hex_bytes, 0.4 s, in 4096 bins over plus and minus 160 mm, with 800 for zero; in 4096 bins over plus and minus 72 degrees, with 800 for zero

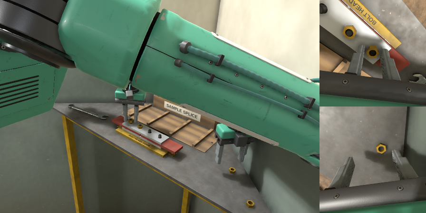R 249 496 637, 0 100 0, 98 0 19, 68. L -93 487 855, 0 100 0, -99 0 12, 29. Base. Camera 1403, 2 45 89, 100 -4 0

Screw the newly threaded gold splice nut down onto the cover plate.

80080080080080080060F8068018027FE804277BBB800800800
